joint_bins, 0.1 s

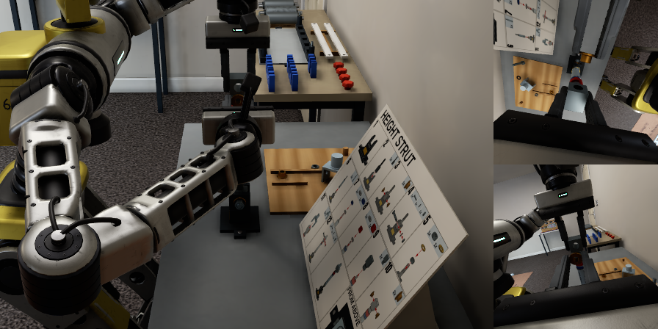R joints 31 71 -38 130 -23 40 -80, 321 -86 293, 1 100 0, 100 -1 0, 23. L joints 114 15 -84 105 -65 95 2, 323 -6 296, 0 0 -100, -100 1 0, 32. Torso joints 334. Base. Camera 308 -1038 669, 3 89 -46, 100 -3 0

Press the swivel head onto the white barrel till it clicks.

128 128 128 128 128 128 128 1 127 128 127 129 127 127 128 1 128 128 128 128
